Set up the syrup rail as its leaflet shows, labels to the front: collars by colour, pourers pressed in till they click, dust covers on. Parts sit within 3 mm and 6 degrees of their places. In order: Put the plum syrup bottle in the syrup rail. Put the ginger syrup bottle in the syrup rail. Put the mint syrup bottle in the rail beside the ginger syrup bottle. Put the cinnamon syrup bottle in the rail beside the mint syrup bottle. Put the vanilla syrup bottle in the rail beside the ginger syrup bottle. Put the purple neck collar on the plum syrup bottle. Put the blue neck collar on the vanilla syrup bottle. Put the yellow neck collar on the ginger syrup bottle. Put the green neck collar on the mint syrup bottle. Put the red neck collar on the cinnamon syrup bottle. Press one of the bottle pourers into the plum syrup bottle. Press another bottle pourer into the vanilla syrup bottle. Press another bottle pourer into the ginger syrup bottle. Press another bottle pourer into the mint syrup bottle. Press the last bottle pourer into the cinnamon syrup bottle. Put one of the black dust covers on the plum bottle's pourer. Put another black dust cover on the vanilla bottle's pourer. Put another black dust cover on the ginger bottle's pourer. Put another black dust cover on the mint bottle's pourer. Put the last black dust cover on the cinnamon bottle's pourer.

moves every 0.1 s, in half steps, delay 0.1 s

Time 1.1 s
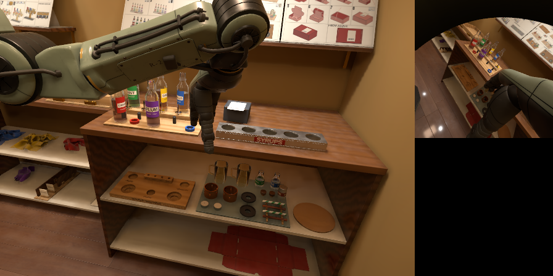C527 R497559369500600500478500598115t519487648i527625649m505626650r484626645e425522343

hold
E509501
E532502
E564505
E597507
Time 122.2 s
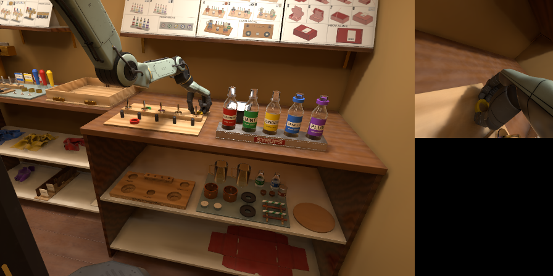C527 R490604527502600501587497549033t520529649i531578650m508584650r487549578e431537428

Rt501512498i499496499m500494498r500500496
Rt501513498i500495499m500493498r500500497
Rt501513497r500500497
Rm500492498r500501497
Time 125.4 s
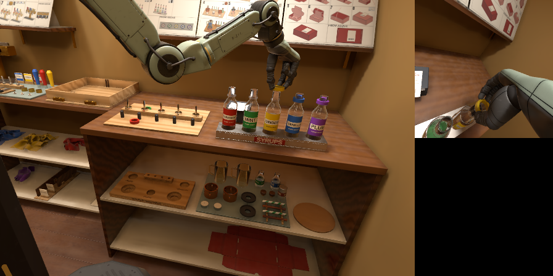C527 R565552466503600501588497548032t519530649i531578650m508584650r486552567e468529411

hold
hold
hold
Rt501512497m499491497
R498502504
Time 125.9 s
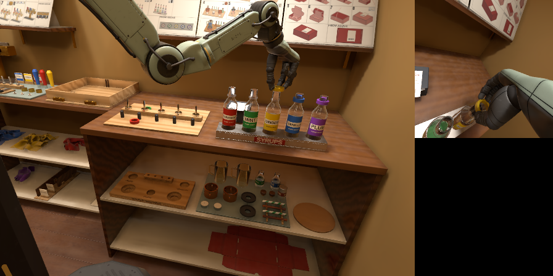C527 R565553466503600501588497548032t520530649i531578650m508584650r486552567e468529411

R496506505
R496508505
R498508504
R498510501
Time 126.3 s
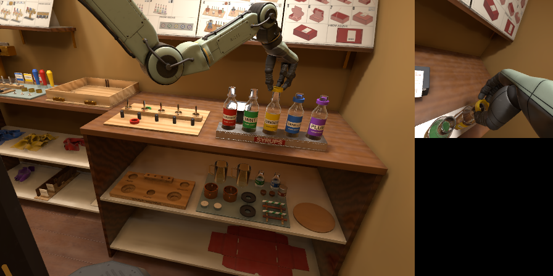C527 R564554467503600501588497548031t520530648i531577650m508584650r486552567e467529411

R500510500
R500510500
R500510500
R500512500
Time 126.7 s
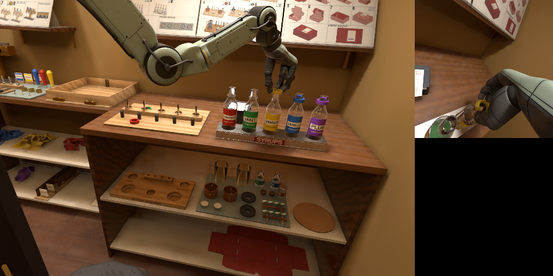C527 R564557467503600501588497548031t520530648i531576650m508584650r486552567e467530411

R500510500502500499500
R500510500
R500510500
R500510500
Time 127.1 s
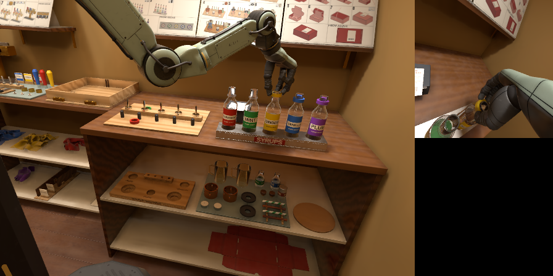C527 R564559467503600502588496548031t520530648i531576650m508584650r486552567e466530410

R501510502
R500510500
R500510500
R500506500
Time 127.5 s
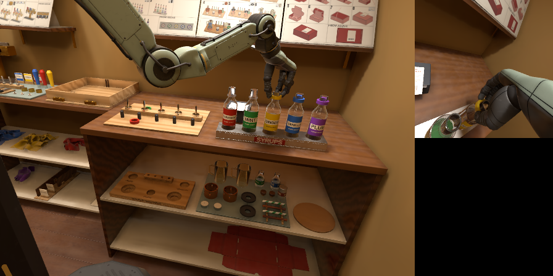C527 R564561468503600502588496548031t520530648i531576650m508584650r486552567e465531410

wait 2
Rt500506499i500499500m500495499
Rt499500500i500501500m500499500
Rt500499500m500501500
Ri500501500
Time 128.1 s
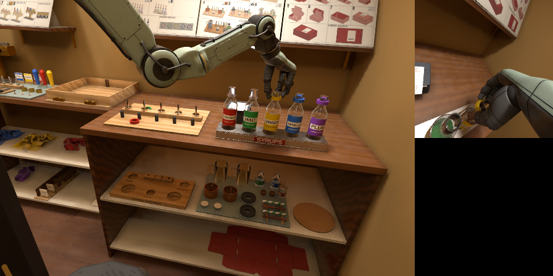C527 R564562468503600502588496548033t520529649i531577650m508584650r486552567e465531410

Rt500499500i500501500m500501500
Ri500501500m500501500
Rt500495500i500506500m500505500r500500501
Ri500510500r500498506
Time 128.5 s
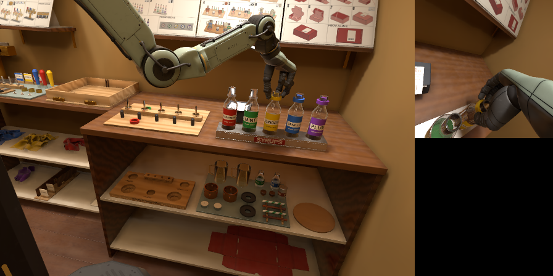C527 R564562468503600502588496548036t520527649i531578650m508586650r486552567e465531410

Rt500497500r500497508
Rm501500500r500497508
Rm501498499r500499506
Rr500500504
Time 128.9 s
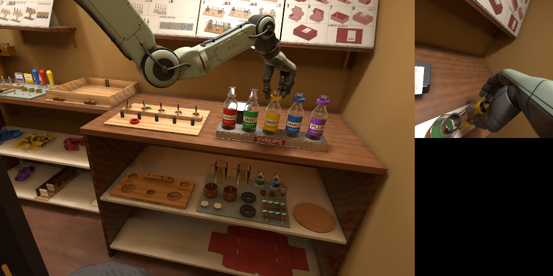C527 R564562468503600502588496548046t520524649i531588650m508589650r487548577e465531410

Rm500499500r500500503
hold
Rr500500501
R500492500t500497500i500504500m500503500
R500478500
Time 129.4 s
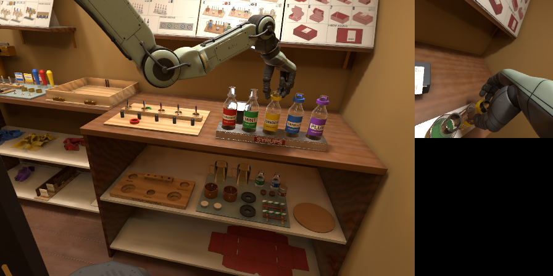C527 R564561468503600502588497548046t520524649i531588650m508589650r487548580e465531410

R498462501
R497450502
R482440508
R458434520
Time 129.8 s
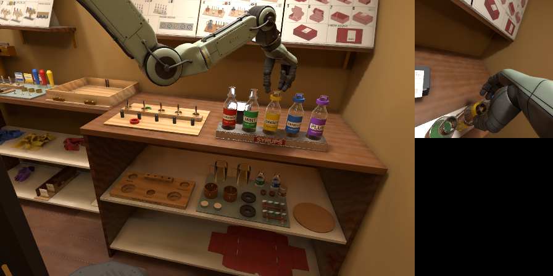C527 R563552468503600502588496548052t520521649i531592650m508591650r487548580e467529412

R435448531498502501500
R416476542
R406500548499502503500
R403516548
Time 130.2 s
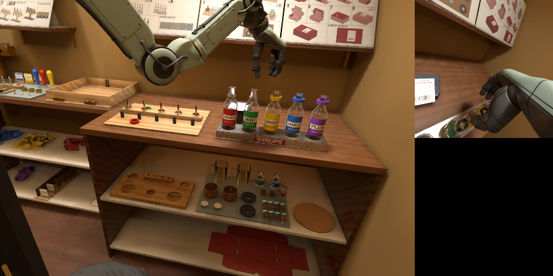C527 R548543475504600502588496547052t520521649i531592650m508591650r487548580e459533416

R405526547498502501500
R406532546500502500500
R408534545501502502500
R408534545
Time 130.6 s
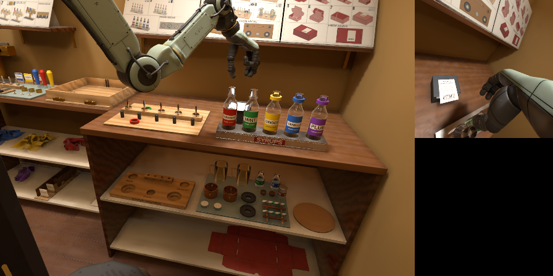C527 R527549485504600502589496545052t520521649i531592650m508591650r487548580e446539416

R408534545498502501500
R410534544
R410534544501502502500
R408534545501502502500
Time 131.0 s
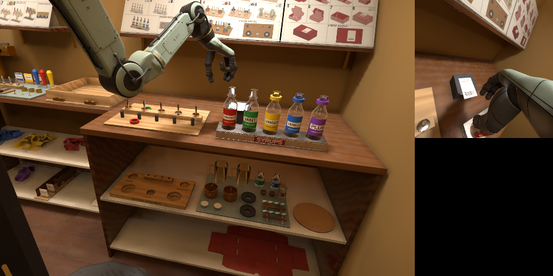C527 R506557495504600501590496543052t520521649i531592650m508591650r487548580e434542416

R408534545
R410534544500502500500
R410534544
R410534544499502503500
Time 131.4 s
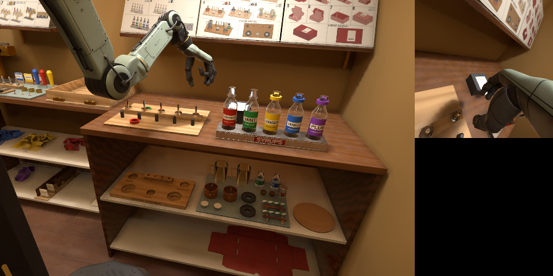C527 R486564505504600501591496542052t520521649i531592650m508591650r487548580e426544416

R410534544
R408534545501502502500
R408534545
R410532544500502500500
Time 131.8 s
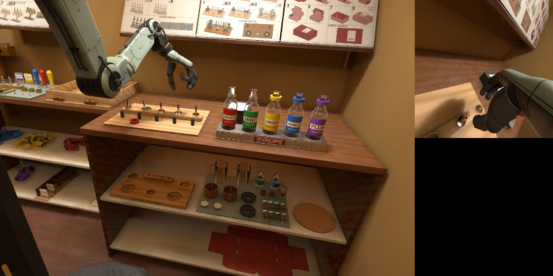C527 R468571514503600501592497540052t520521649i531592650m508591650r487548580e421543418

R410534544
R411534545501502502500
R411536545
R411538543501502502500
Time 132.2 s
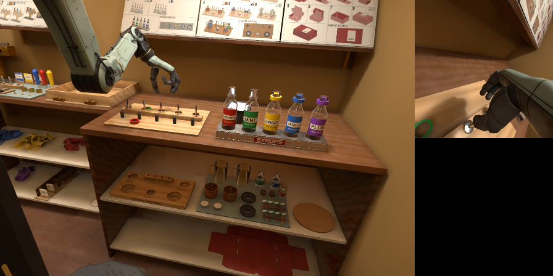C527 R448579524503600501592496539052t520521649i531592650m508591650r487548580e414542424

R417540540
R423544536501502502500
R442540527
R468530516
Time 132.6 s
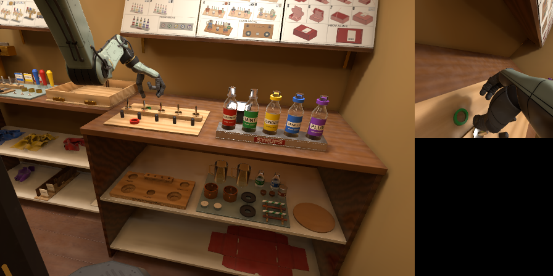C527 R429588533503600501593497537052t520521649i531592650m508591650r487548580e408538431

R487518505
hold
R500500500500500500500
hold
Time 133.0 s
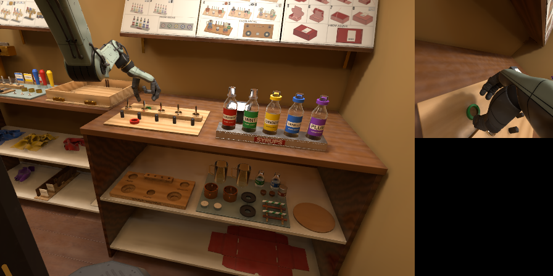C527 R424593535503600501593497537052t520521649i531592650m508591650r487548580e406536434

R500500500
hold
hold
hold
R502514499
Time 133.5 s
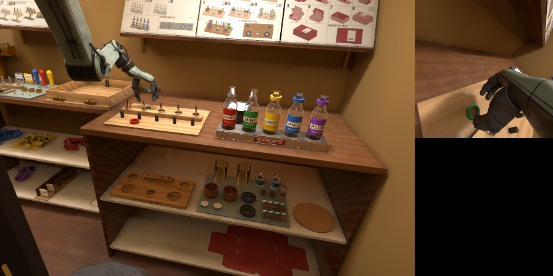C527 R424593535503600501593497537052t520521649i531592650m508591650r487548580e406536434

R502530499
R500538500
R500536500
R499534498
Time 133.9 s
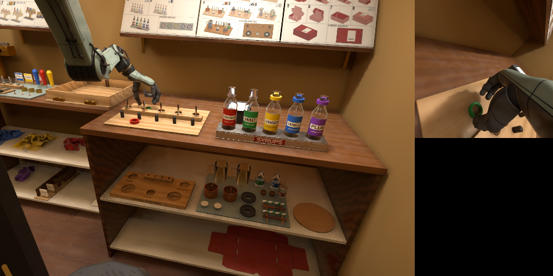C527 R424598535503600501593497537052t520521649i531592650m508591650r487548580e406536434

R499530498
R500516500
hold
hold
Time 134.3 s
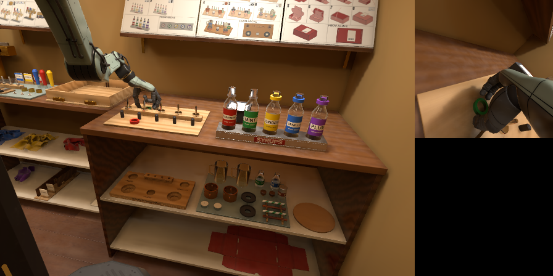C527 R424604535503600501593497537052t520521649i531592650m508591650r487548580e406536434

Rt500504500i500497500m500496500
Rt500506500i500495500m500495500
Rm500495500
Rt500504500i500495500m500495500
Rt500504500i500495500m500495500
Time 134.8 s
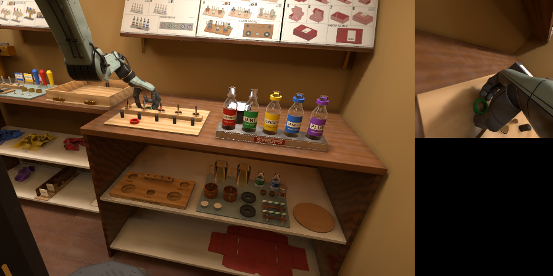C527 R424604535503600501593497537042t520526649i531587650m508586650r487548580e406536434

Ri500495500m500495500
R500502500t500504500i500495500m500498500
Rt500499500i500495500m500500499
Rt500501500i499500500m500499500
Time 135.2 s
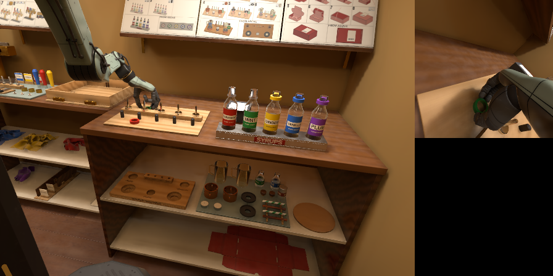C527 R424604535503600501593497537036t520527649i531581650m508583650r487548580e406536434

Rt500506499i499499499m500496499r500500499
Rt501511498i499497499m500494499r500500497
Rt501515497i499494499m499493498r500500496
Rt501514497
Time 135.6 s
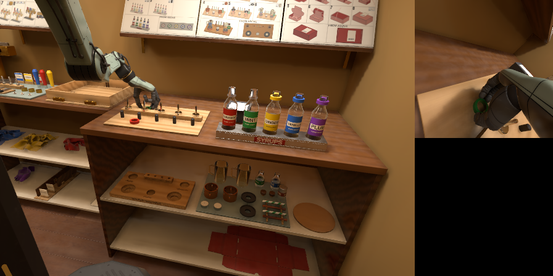C527 R424604535503600501593497537035t520527649i531581650m508582650r487548578e406536434

Rm500493498r500500497
Rm500493498r500500497
Rr500500497
Rr500501497
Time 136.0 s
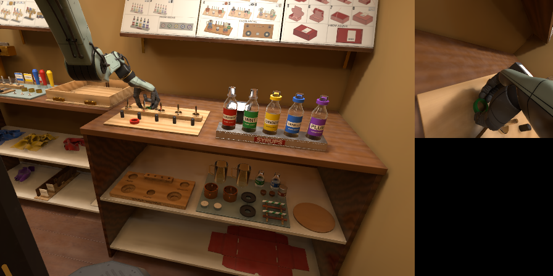C527 R424604535503600501593497537034t520528648i530581650m508582650r487548573e406536434

R500492500r500501497
R502478499
R507454496r500501497
R517432493
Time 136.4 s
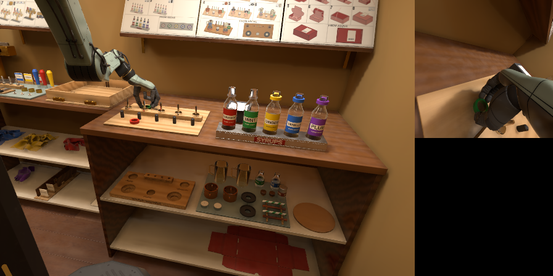C527 R425599534503600501593497537034t520528648i530581650m508582650r487550570e406537433

R534420483500498500500
R553420471t500513498r500502499
R568430465500496500500
R579440461
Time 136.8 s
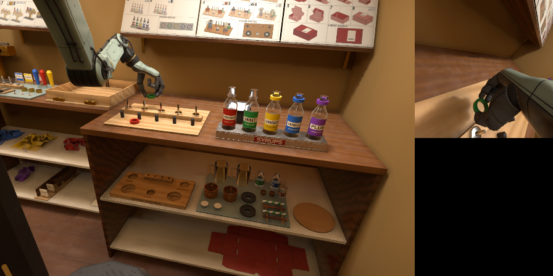C527 R435582529503600502592497539034t519528649i530581650m508582650r486552568e410540427

R585450455497496499500
R587458454497496499500
R588464453500496500500
R590468452500496500500
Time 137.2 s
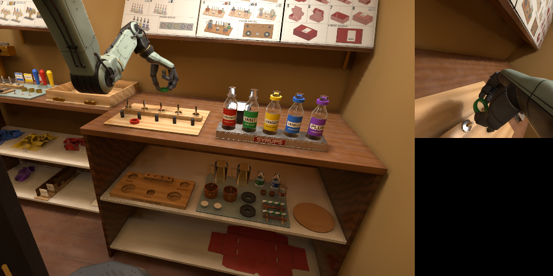C527 R454572519502600502591497542034t519529649i530581650m508582650r486552568e417543420

R592470451499496498500
R589472450499496498500
R590472452499496498500
R590470452499496498500
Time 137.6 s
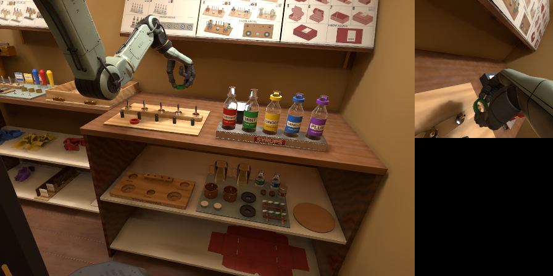C527 R475565508503600502589497545034t519529649i530581650m508582650r486552568e423544415

R590470452500496500500
R589472450500496500500
R589472450499496498500
R590470452499496498500
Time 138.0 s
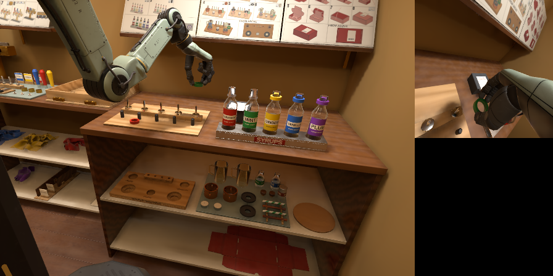C527 R495559497502600501588497548034t519529649i530581650m508582650r486552568e430544413

R590470452
R590470452499496498500
R590472452
R590472452502496499500
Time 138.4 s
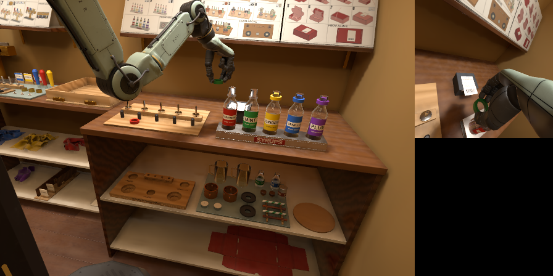C527 R515552486503600501586497551034t519529649i530581650m508582650r486552568e440541413

R592476451502496499500
R593480450499496498500
R587492451499496498500
R579506456500496500500
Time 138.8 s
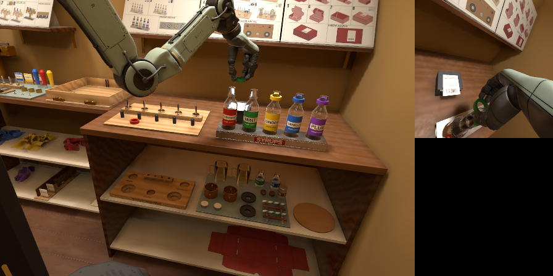C527 R533548476503600501584497554034t519529649i530581650m508582650r486552568e449538412

R560516467
R532520484
R510520494501500497500
hold
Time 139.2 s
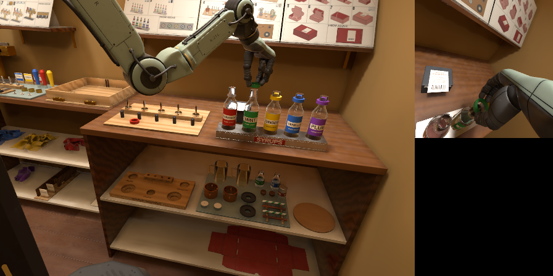C527 R544552470502600502583497555034t519529649i530581650m508582650r486552568e456536410

hold
hold
hold
hold
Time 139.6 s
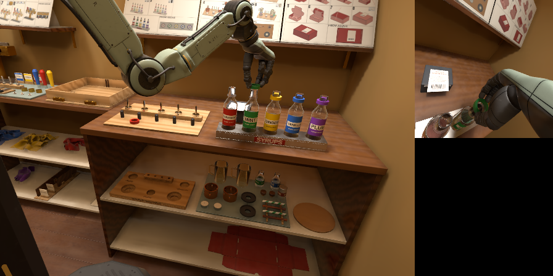C527 R544553470503600502583497555034t519529649i530581650m508582650r486552568e455537409

R500500500
hold
hold
R500502500
R502506499
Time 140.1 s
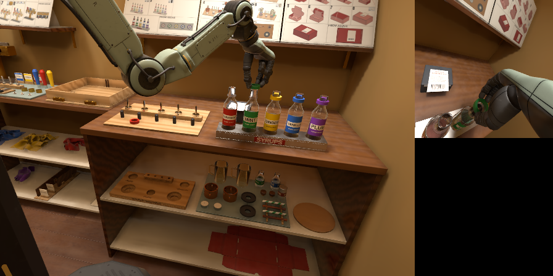C527 R544553470503600502583497555034t519529649i530581650m508582650r486552568e455537409

R502508499
R500510500
R500510500
R500510500
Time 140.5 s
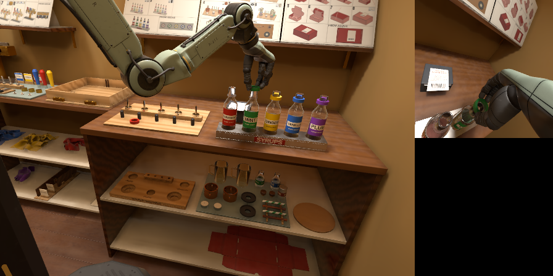C527 R544555470503600502583497555034t519529649i530581650m508582650r486552568e455537409

R500508500
R500510500
R500510500
R499510498
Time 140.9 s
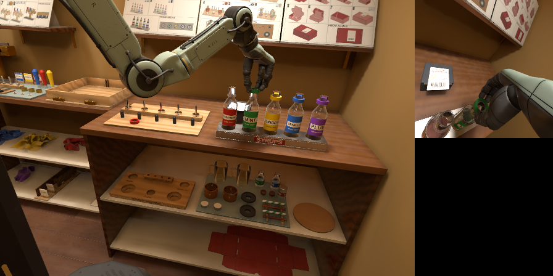C527 R544557470503600502583497555034t519529649i530581650m508582650r486552568e454538408

R497510499
R498510501
R500510500
R500510500
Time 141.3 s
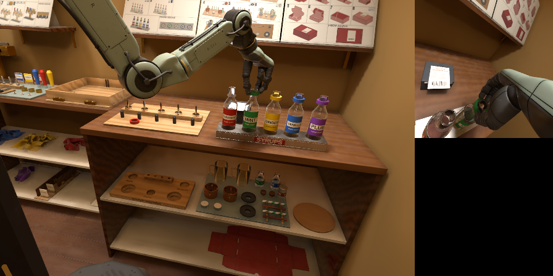C527 R544560470503600502583497555034t519529649i530581650m508582650r486552568e453538408

R500510500
R500510500
R500506500
hold
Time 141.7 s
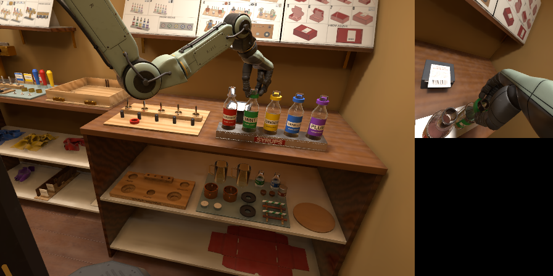C527 R544562470503600502583497555034t519528649i530581650m508582650r486552568e453539407

hold
Rt500506499i500497499m500496499
Rt500501500i500500501m500499500
Rt500499500i500501500m500501500
hold
Rt500499500i500501500m500501500
Rt500499500i500502500m500501500
Rt500495500i500505500m500506500r500500501
Rt500496500i500505500r500498505
Rt500498500m500503500r500497508
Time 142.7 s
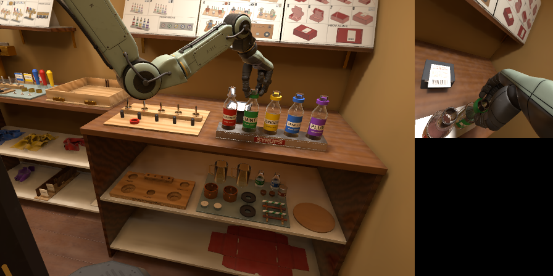C527 R544562470503600502583497555041t519525649i531584650m508585650r486552568e452539407

Rt501501500r500497508
Rr500499506
Rr500500504
hold
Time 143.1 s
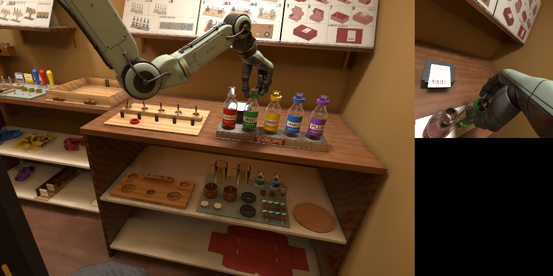C527 R544562470503600502583497555045t520524649i531588650m508589650r487549578e452539407

hold
R500486500t500498500i500503500m500502500
R500470500t500497500i500504500m500503500
R498456501
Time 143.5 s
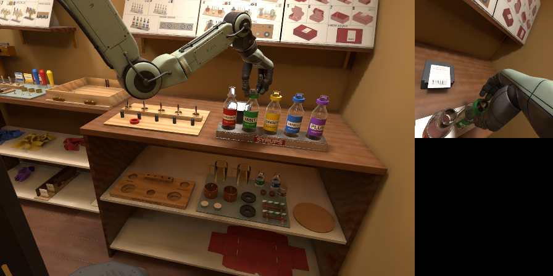C527 R544560470503600502583496555047t520523649i531589650m508590650r487549579e453538407

R491448501
R470440504
R443442510498502501500
R420466517498504501500
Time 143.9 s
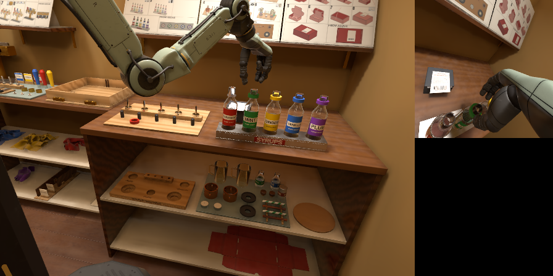C527 R538546471503600502584496554051t519521649i531592650m508591650r487549579e453537410

R404494519499504503500
R400518519499504503500
R400530519500506500500
R402538518
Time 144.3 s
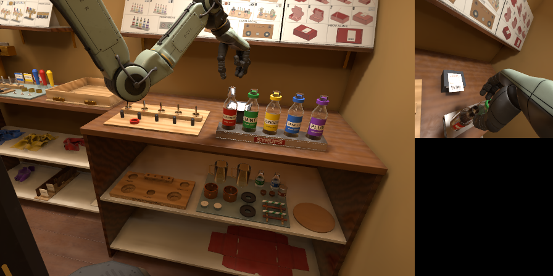C527 R516548475504600502586496551051t519521649i531592650m508592650r487549579e440543408

R404540519499504503500
R406542518499504503500
R406542518499504503500
R406542518501504502500
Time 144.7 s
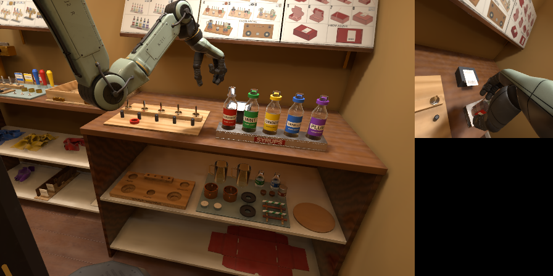C527 R497556479503600501587496548051t519521649i531592650m508592650r487549579e429547404

R406542518500504500500
R405542516498504501500
R406542518499504503500
R406542518501504502500
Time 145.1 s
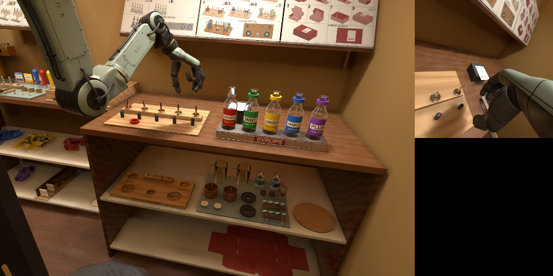C527 R474566483503600501589496545051t519521649i531592650m508592650r487549579e417550395

R406542518501504502500
R408542517499504503500
R408542517499504503500
R406542518501504502500
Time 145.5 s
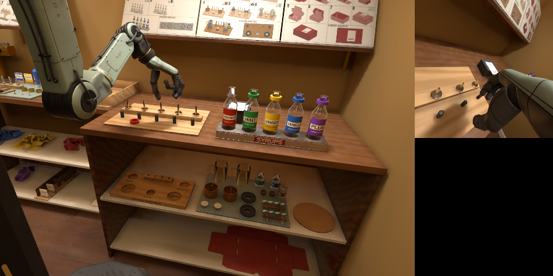C527 R453576487503600501591496542051t519521649i531592650m508592650r487549579e413550390

R406542518501504502500
R407542520499504503500
R409542519499504503500
R415542517
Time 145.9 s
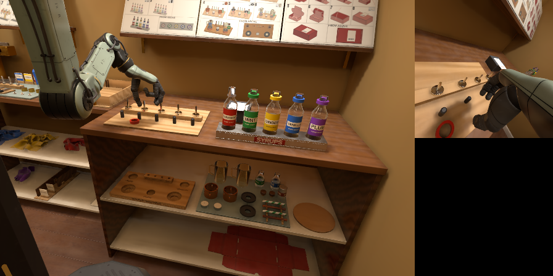C527 R434584491504600501592496539051t519521649i531592650m508592650r487549579e412550391

R427540515499502503500
R449532509499502503500
R473520505
R489510502
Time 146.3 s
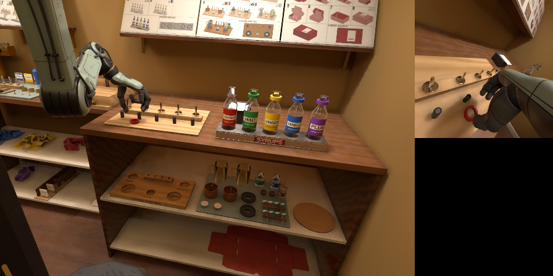C527 R420592493503600501593497537051t520521649i531592650m508592650r487549579e409550394

R498502501500500500500
hold
hold
hold
R502516499
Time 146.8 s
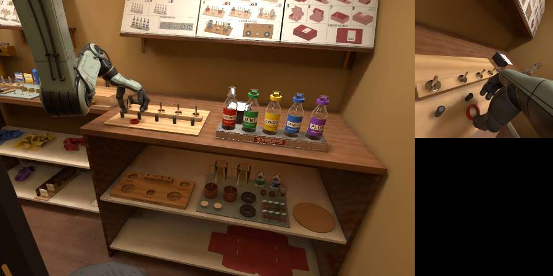C527 R420593494503600501593496537051t520521649i531592650m508592650r487549579e409550395

R503530498
R502536499
R500536500
R500534500
